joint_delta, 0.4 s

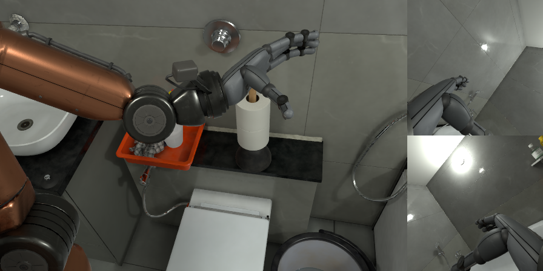R joints 26 26 18 117 117 57 -82, 543 -108 643, 23 97 5, 96 -23 15, 81, tips 13 -10 103, 18 89 104, 3 90 105, -11 90 102. L joints 17 -21 0 136 11 -39 56, 426 378 783, 99 -16 0, -16 -98 -11, 81, tips 13 30 90, 18 -109 91, 3 -109 92, -11 -109 89. Torso joints 182. Camera 411 -1 1089, -24 62 -74, 97 23 -11

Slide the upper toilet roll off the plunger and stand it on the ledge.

R500501500499500500500500 L508511503494516493491500t500501499i500499498m500498498r500499499
